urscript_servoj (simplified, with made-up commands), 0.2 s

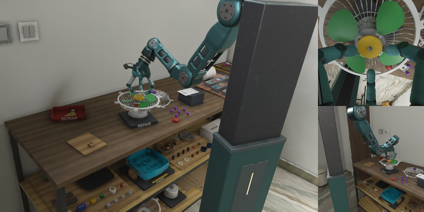R joints -17 24 89 41 -104 109, 476 194 983, 0 0 -100, 20 -98 0, 55, tips 0 -35 142, 32 18 142, -31 18 141. Torso joints 803. Base. Camera -718 627 1530, 82 -37 -44, -38 -92 7
servoj([-0.2970, 0.4271, 1.5543, 0.7189, -1.8203, 1.9090])
rq_move(160)
set_thumb([0.000, -0.035, 0.142])
set_index([0.032, 0.018, 0.142])
set_middle([-0.031, 0.018, 0.141])
set_torso([0.803])
set_base([0.000, 0.000, 0.0000])

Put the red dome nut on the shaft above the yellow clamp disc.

servoj([-0.2405, 0.3492, 1.7536, 0.6932, -1.8178, 2.1128])
rq_move(159)
set_thumb([0.000, -0.036, 0.142])
set_index([0.031, 0.018, 0.141])
set_base([0.000, 0.000, 0.0003])
